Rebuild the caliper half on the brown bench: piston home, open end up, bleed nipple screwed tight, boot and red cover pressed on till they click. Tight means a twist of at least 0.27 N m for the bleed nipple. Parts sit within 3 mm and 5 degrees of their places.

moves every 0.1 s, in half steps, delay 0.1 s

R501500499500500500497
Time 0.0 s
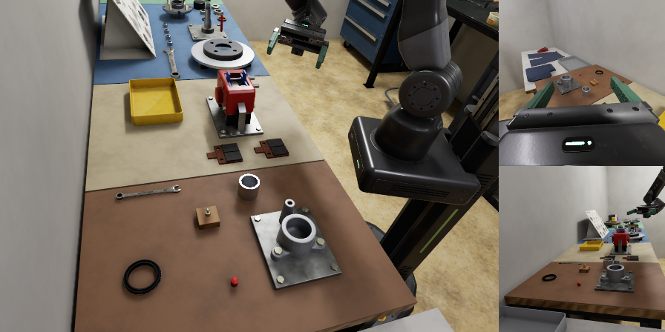C543 R531585430473512404404493526110e579496454

R497508486504502499500
R490520467507504496492
R482534445513508493500
R474546428518510490495
R472550418523512489500
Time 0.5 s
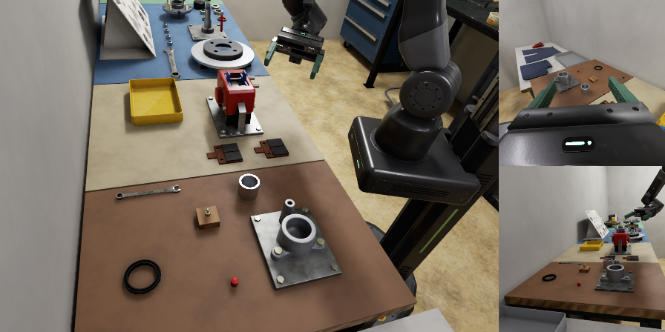C543 R528591422470519407405495530097e578495450

R472552418523512489496
R472554418521512487500
R472554418521512487495
R472552418523512489500
R471552419523512489495
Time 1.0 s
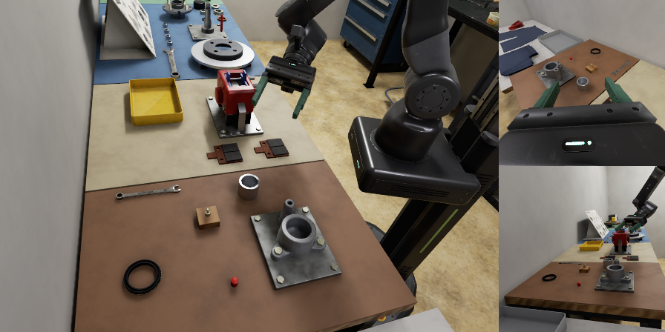C543 R520605400464541416408499539088e575494438

R472552421523514489500
R472554421521514490497
R478556429518510490500
R482562445514508492500
R488556467509506494500
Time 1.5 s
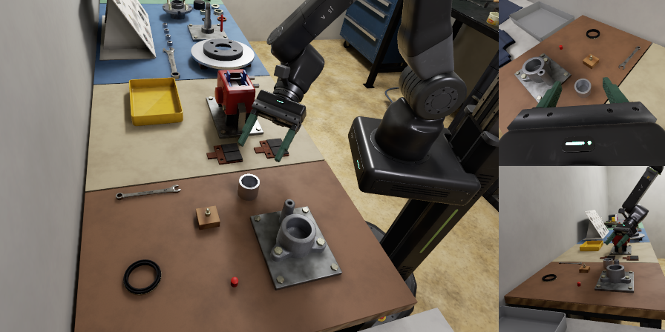C543 R513620380461559429412500548080e569496423

R494544486
R500524497
R501510501
R503502500
hold
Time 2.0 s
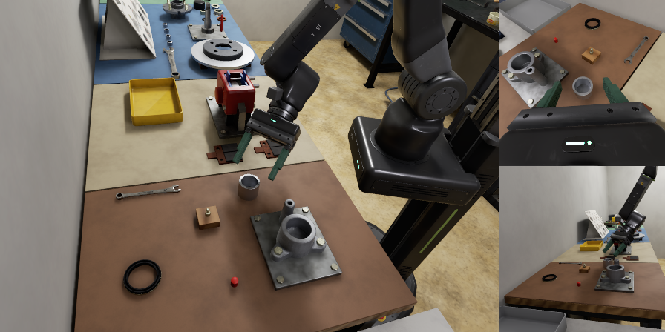C543 R511629377461561431413500550080e559501420

hold
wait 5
R504498501
hold
hold
R501502499501500501489
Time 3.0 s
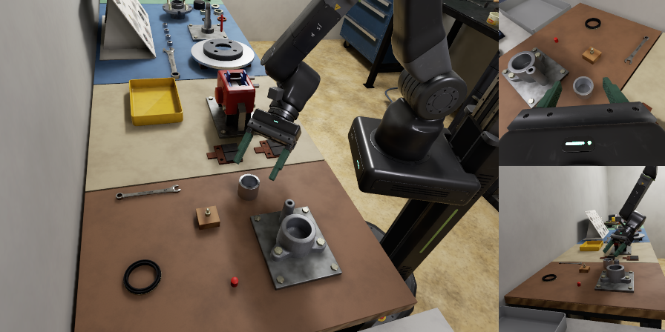C543 R511629377461561431413500550080e559501420

R496514493
R493526487501500499480
R493530487
R496526490
R499514496
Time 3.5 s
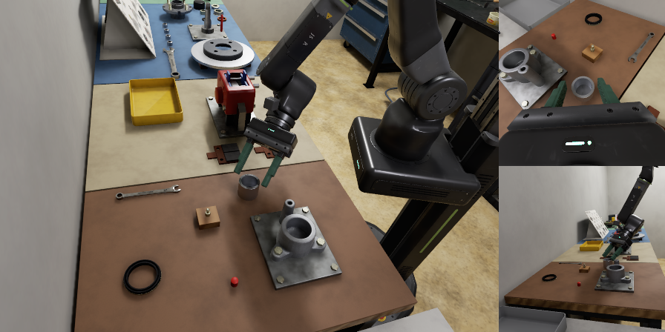C543 R510634374461562432413500550060e554505418

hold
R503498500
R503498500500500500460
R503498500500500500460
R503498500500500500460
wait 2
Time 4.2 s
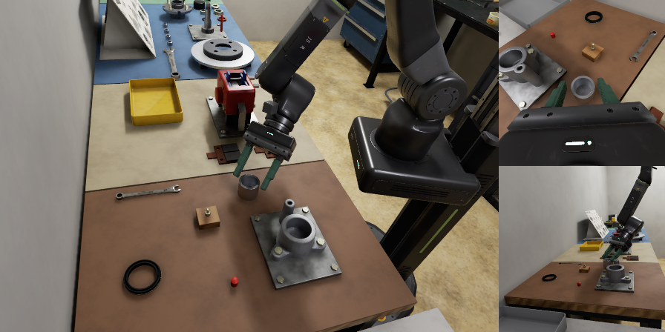C543 R510635374461562432413500550060e552506418

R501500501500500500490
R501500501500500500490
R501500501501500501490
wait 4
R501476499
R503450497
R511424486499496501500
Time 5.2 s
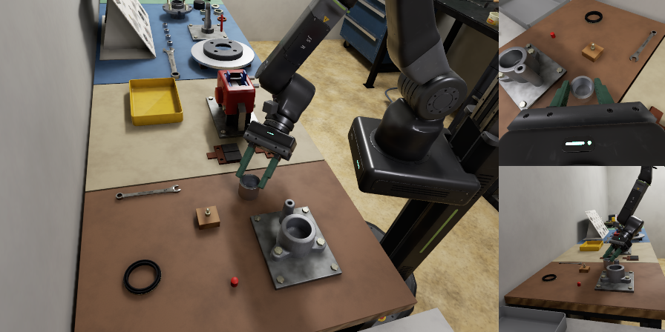C543 R510634374461562432413500550047e554505418

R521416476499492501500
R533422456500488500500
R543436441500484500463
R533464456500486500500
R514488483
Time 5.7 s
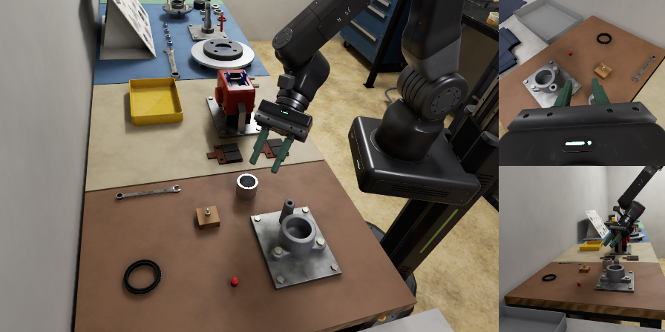C543 R516614364467562429409500542037e576493414

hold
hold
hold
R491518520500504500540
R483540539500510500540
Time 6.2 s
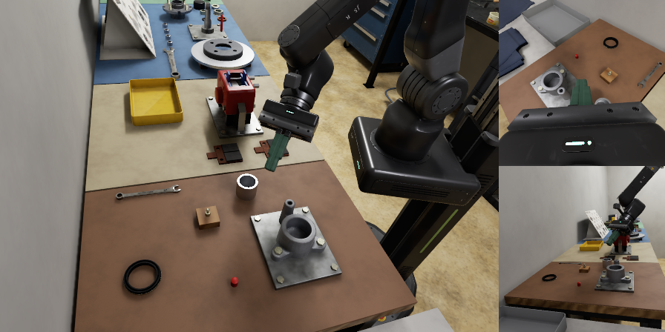C543 R518613362469562428408500539000e578492414

R473558555500512500540
R471562559499514501540
R477550548499512501540
R487532532500508500540
R494516517500504500534
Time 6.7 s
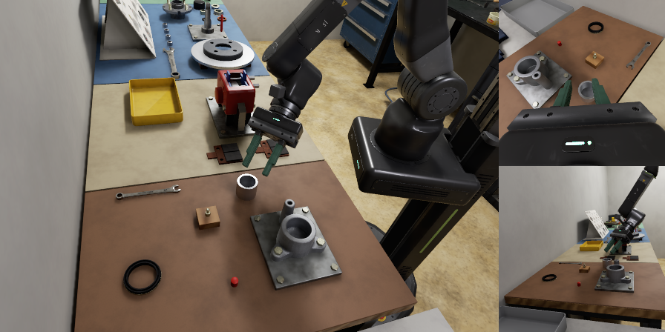C543 R511627375461561431413500549046e562500418

hold
R501500501
hold
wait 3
R496514493500500500489
R490528484500500500480
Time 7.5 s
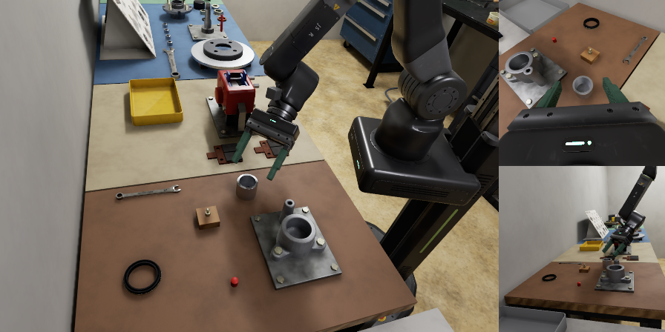C543 R510629377460561432414500550080e559501420

R489532483
R494526489
R499514496
hold
R503498500
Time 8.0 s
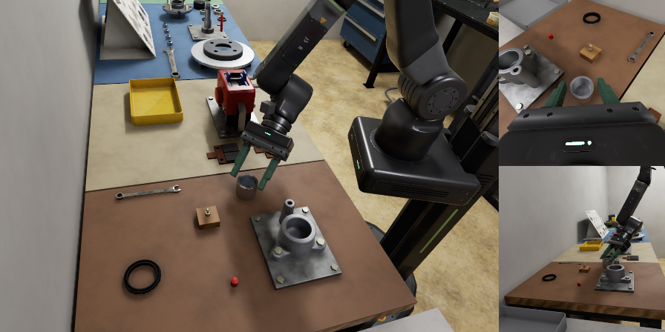C543 R508635374460562432414500550060e551507418

R503498500500500500460
R503500500500500500460
R501500501500500500490
R501500501500500500490
R501500501500500500490
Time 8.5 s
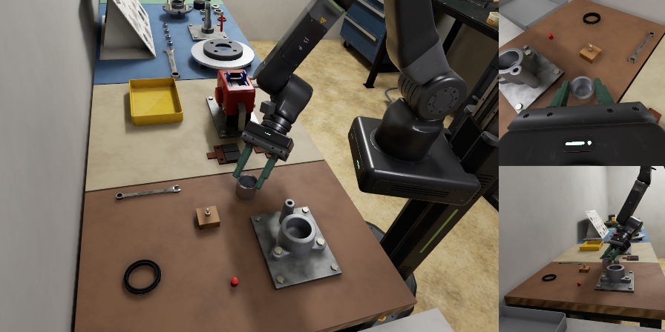C543 R508635374460561432414500550047e551507418

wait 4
R503476500
R506450497
R513424485500496500500
R521412473500492500500
R534418458500486500500
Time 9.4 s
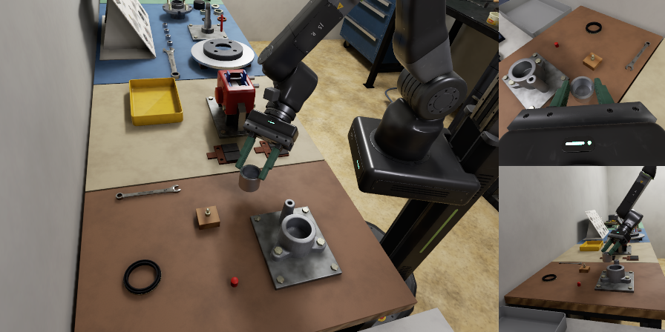C543 R510624371462562431413500548047e561500417

R546434441499482501500
R556454428499480501500
R561470423499478501500
R563482421500474500500
R560490421499474499500
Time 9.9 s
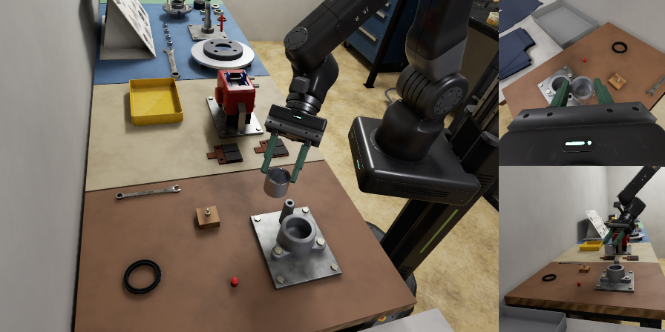C543 R523611354474562426405500532047e580492412

R553508431497478500500
R544526445499484501500
R527532470500490500500
R513528490
R504518501
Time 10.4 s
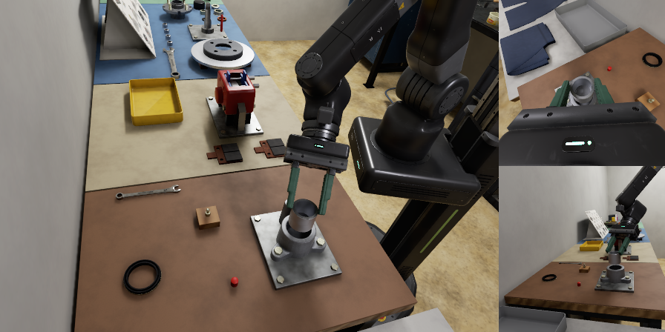C543 R534616339486562423401500517047e579494403

R500506503
hold
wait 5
R503498503
R501498504
hold
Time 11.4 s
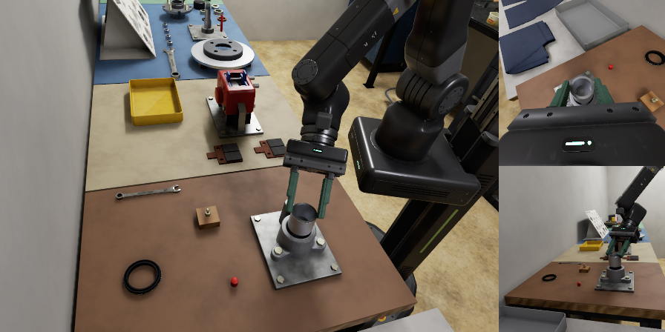C543 R534618339486562423401500517047e576495402

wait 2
R503500503
R503504503
R503506503
R500506503
R500506503
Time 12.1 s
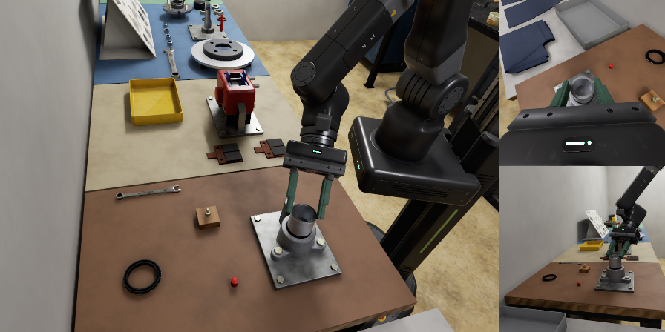C543 R534619340486562423402500517047e575496402

R501506501
R503506503
R503506503
R501504501
hold
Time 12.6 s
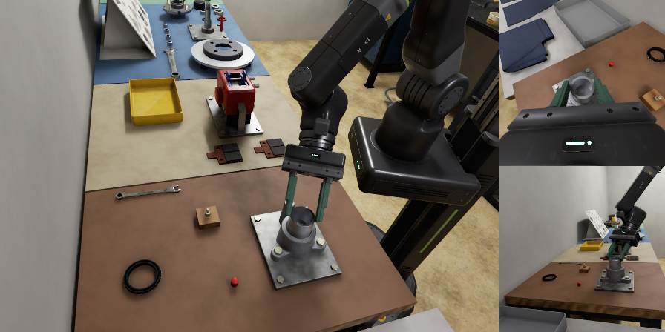C543 R534622340486562423402500517047e572497401

hold
hold
R503508503
R503520503
R501526501
R501524501
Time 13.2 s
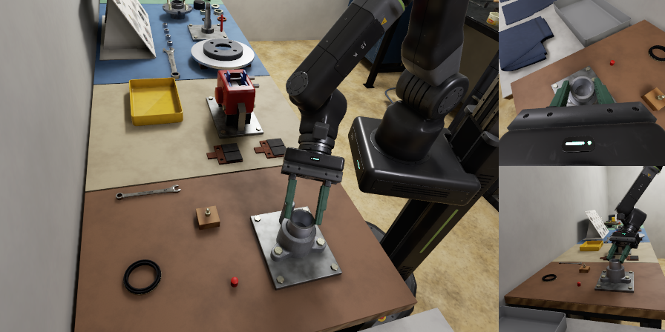C543 R534624340486562423402500517047e570499400

R501522501
R503518503
R501514504
hold
hold
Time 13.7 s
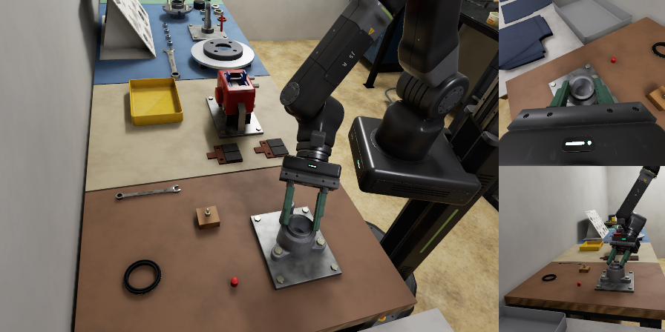C543 R534628339486560421401500517047e564502398

R503508503
R503502503504500499510
R503502503504500499509
hold
hold
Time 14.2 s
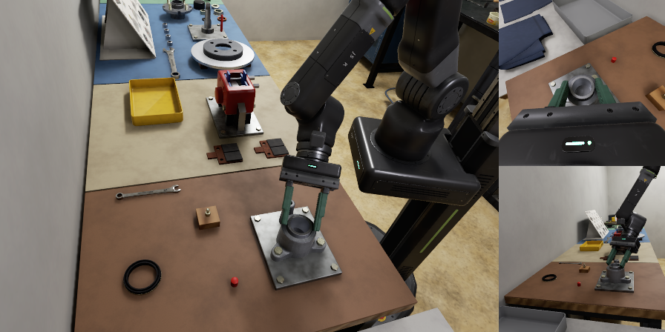C543 R534628340486561422402500517057e565501399

R501498501
hold
hold
hold
R497474503500496503500
R493452504503488506500
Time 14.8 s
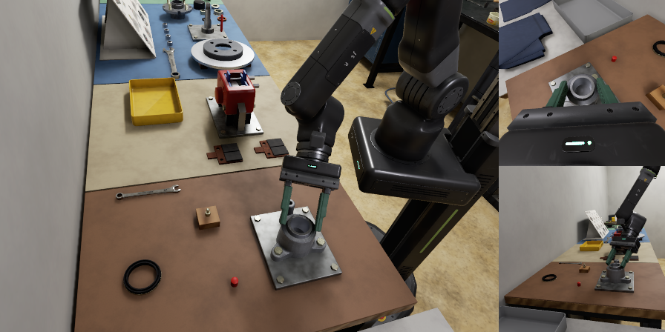C543 R534628340487562422402500517056e565501398

R482452507511470514500
R467470510520454520497
R459488512522446523500
R457500514521446524500
R457506514521446524500
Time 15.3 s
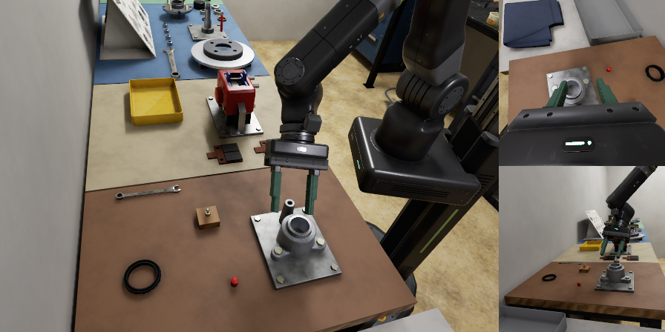C543 R527619341501570428402487485056e572497400

R457506514521446524496
R456506515521444524500
R457506517521444524500
R457506517521446524500
R456504518521446524500
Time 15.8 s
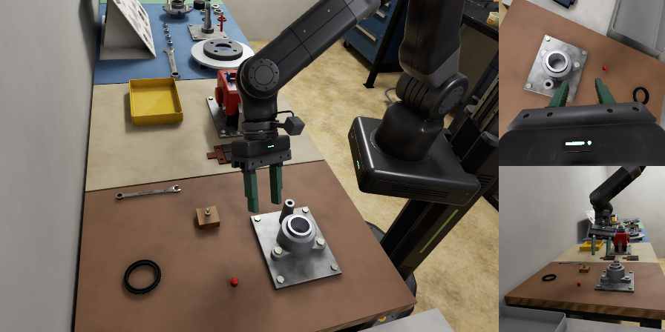C543 R515621345517584448427475436051e565502395

R453504518521446524500
R452504517521446524497
R453504515521444524500
R452504517521444524495
R453504518521446524500
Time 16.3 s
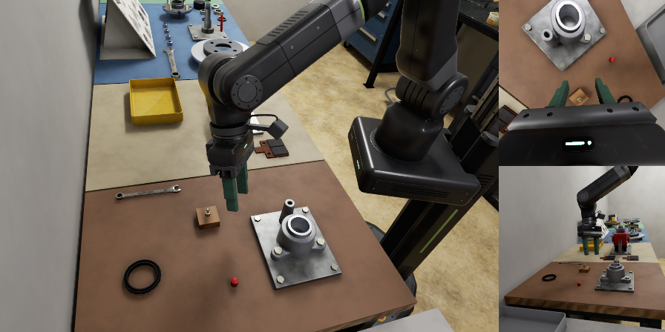C543 R502623349517595475474480405048e561508389

R452504517521448524500
R455516514520450523500
R459530512517456520500
R474536508510472513500
R490530504504488507500
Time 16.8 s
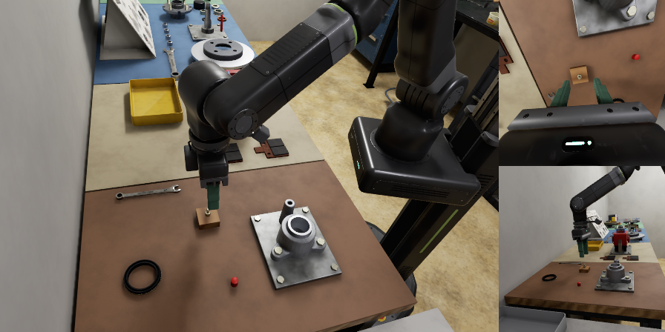C543 R490627353503600499523498403046e557513382

R501518504
R503508503
hold
hold
hold
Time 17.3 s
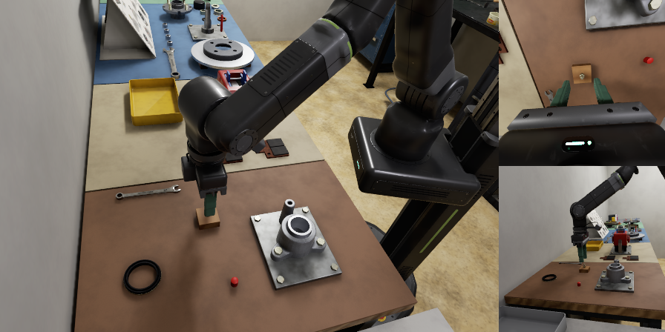C543 R488632354500600501529501404046e555515381

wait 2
R504512501500500500487
R506526503499498501480
R506530503
R506526503500500500475
R504524501
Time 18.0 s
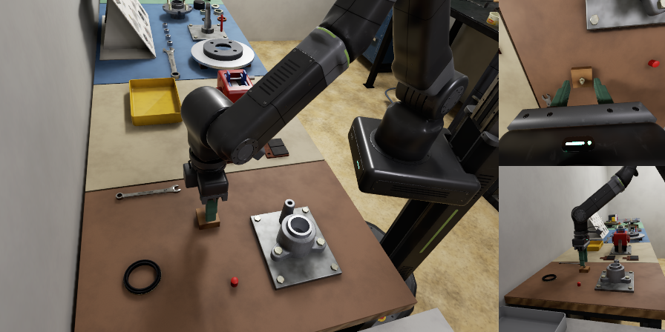C543 R489637354500600500529500404042e554517380

R501520501
R501512501
hold
hold
R501496501500500500479
hold
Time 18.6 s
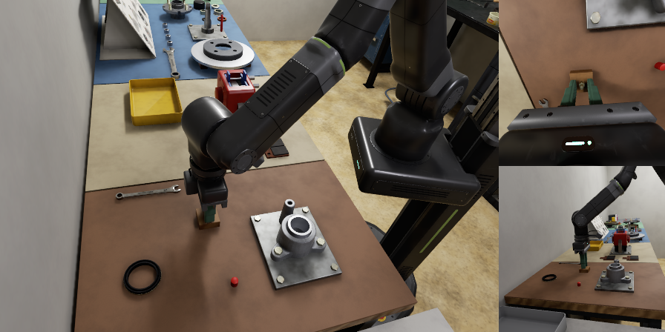C543 R489641354500600500529500404021e552519378

hold
hold
hold
hold
hold
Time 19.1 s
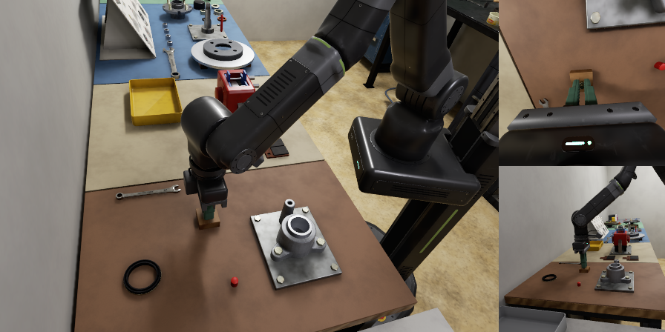C543 R489641354500600501529500404009e552519379

R503498503
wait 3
R504474501500496500500
R510452501500486500500
R524452502499466501500
R538468502500448500500
R544476502500438500500
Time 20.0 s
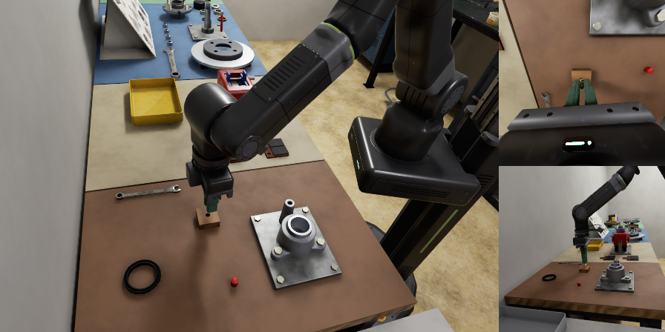C543 R491634354500600500541500409009e556514381

R544480502500436500500
R542480503500436500500
R542482503501436499500
R544482502501434499500
R544482502500434500500
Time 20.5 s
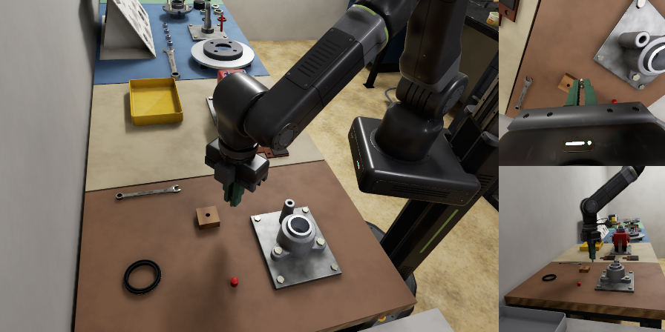C543 R502629354500600500585500447009e565508383

R545482503500436500500
R545480503500436500500
R544480502500436500500
R542482503500436500500
R544482502500436500500
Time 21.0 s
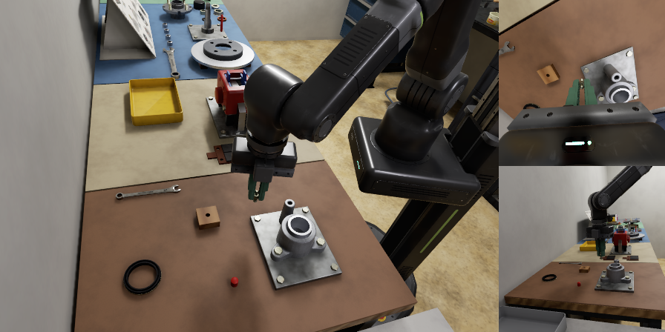C543 R514624354500600500600500504009e573502386

R544482502500436500500
R542480503500436500500
R542482503501436499500
R540484503501440499500
R535490502500448500500
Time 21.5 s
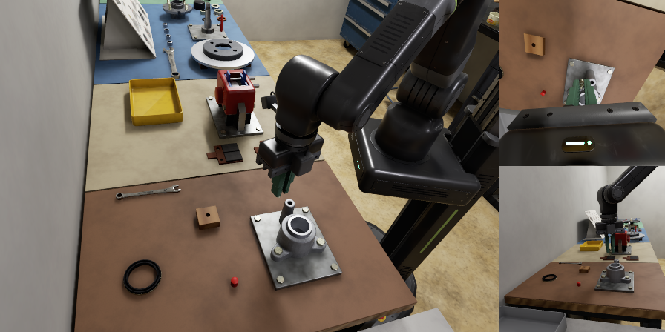C543 R525620355500600500580500560009e582497389

R525504503500464500500
R513516502499480499500
R504516501499492499500
R501508501
hold
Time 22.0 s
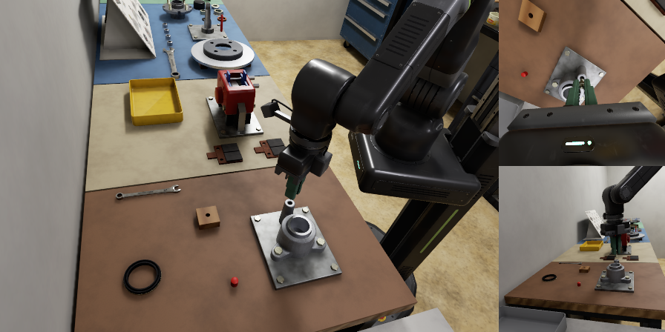C543 R530621354500600500559500581009e584496389

hold
hold
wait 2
R501502501
R503506503
R503508503
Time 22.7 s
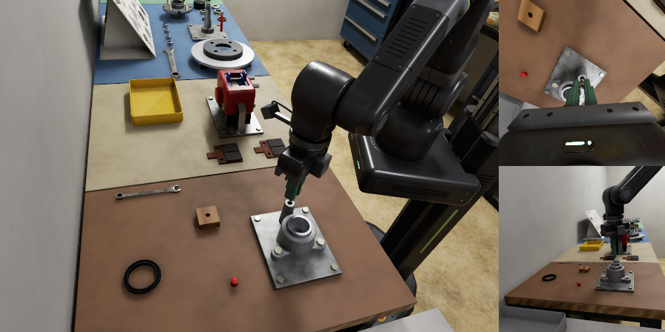C543 R530622354500600500559500580009e584496389

R501508504
R500508503
R501508501
R501508501
R501508501
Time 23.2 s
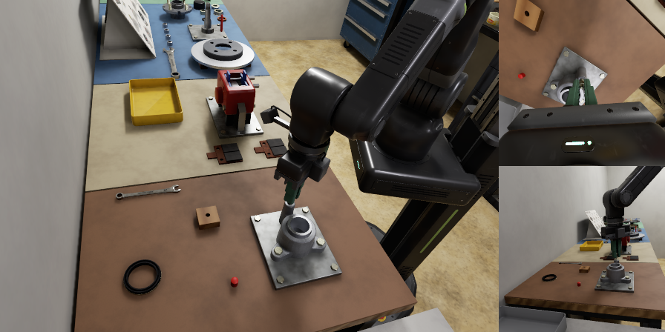C543 R530624354500600500559500580009e583497388

R500508503
R501508501
R501506501
hold
hold
R500504503500542500500
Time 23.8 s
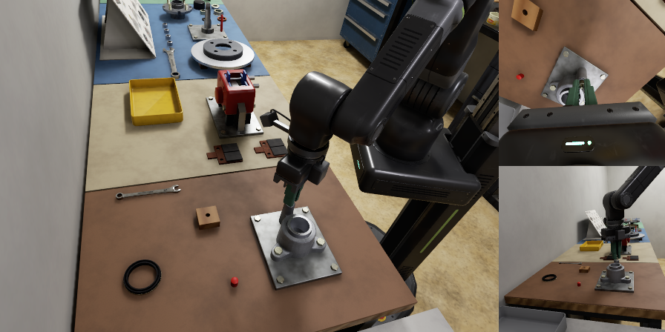C543 R530626354500600500559500580009e582497387

R500504503500584500500
R501504504500602500500
R501504504500604500500
R501504504500606500500
R501504504500606500500
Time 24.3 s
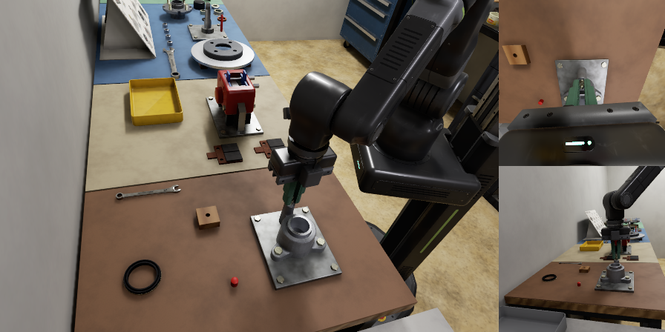C543 R530626354500600500597500526009e582497387

R501504504500604500500
R501504504500604500500
R501504504500604500500
R503504503500606500500
R503504503500606500500
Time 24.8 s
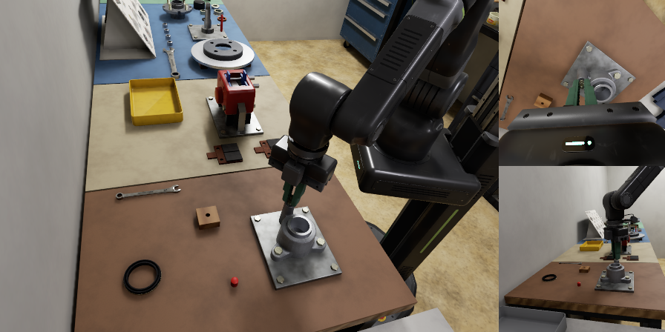C543 R530626354500600500577500436009e582498387

R503504503500604500500
R501502504500604500500
R501502504500606500500
R503502503500606500500
R503502503500604500500
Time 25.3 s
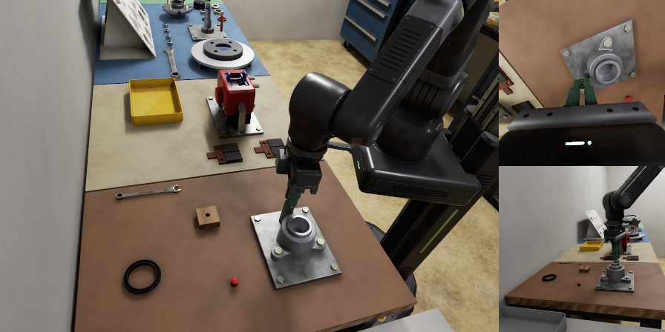C543 R530626354500600500491500400009e582498387

R503502503500604500500
R503502503500606500500
R503502503500606500500
R503502503499604501500
R501502501499604501500
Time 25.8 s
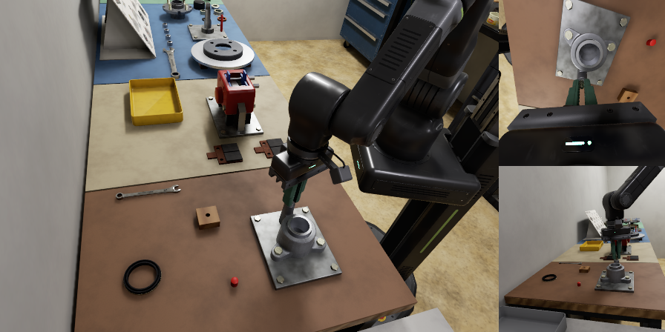C543 R530626354501600500413501450009e582498387

R501502501500604500500
R501500501499606499500
R501500501500598500500
R501500501500562500500
hold
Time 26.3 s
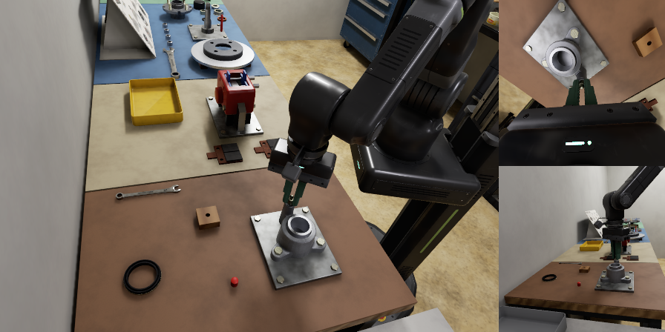C543 R530626354500600500409500541009e582498387

R501500501500504500500
hold
hold
R501500501499500501510
R501500501500500500508
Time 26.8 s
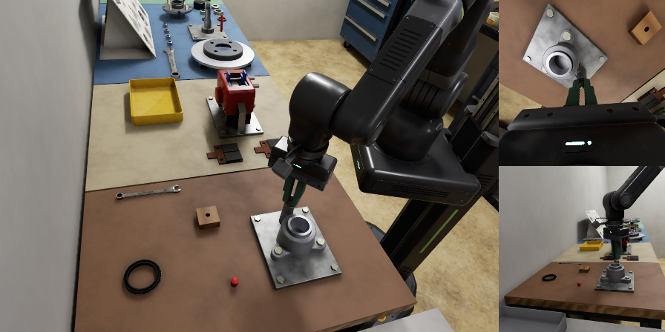C543 R530626354500600500413500550009e582498387

hold
hold
R501500504499492501500
R501498504499454501500
R501498501500414500500
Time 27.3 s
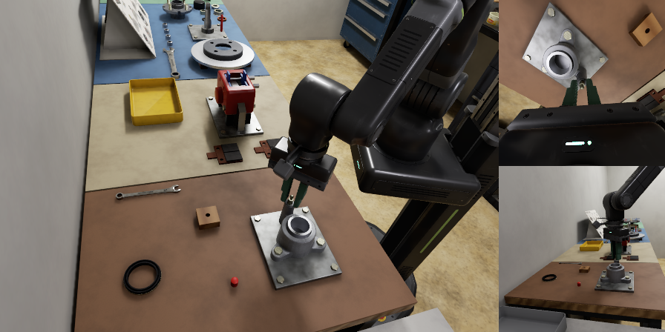C543 R530626355500600500410500544017e582498387

R501498501500396500500
R501500501500392500500
R500498503500392500500
R501498501500392500500
R501498501500392500500
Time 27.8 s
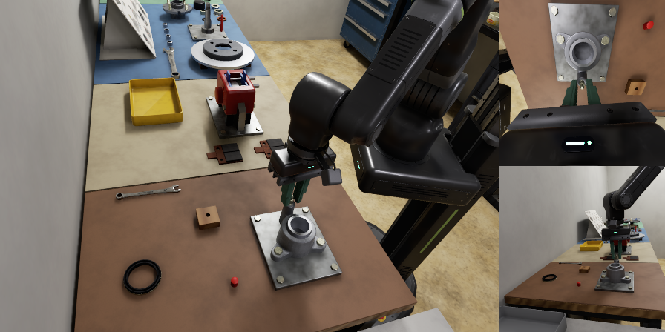C543 R530626354500600500412500452017e582498387

R501498501500390500500
R500498503500390500500
R500498503500392500500
R501498501500392500500
R501498501501390501500
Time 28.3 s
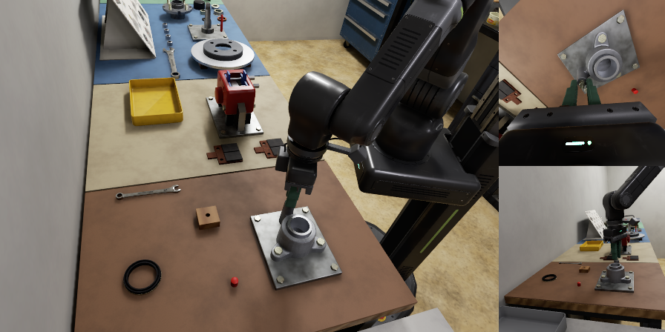C543 R530626355500600500493500400017e582498387

R501500501501390501500
R503500503500392500500
R501498504500392500500
R500498503500392500500
R501498501500390500500
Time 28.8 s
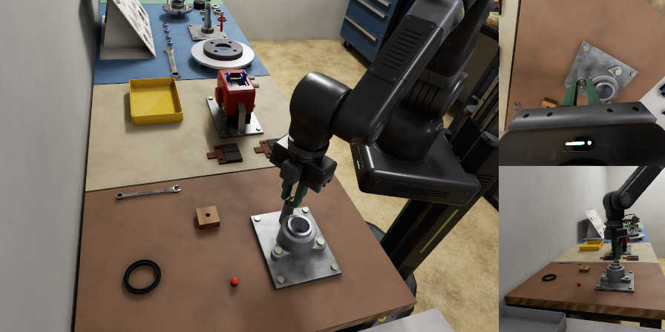C543 R530626355500600500581500441017e582497387

R501500501500390500500
R501498501501392501500
R501498501501392501500
R501498501500392500500
R500500503500392500500
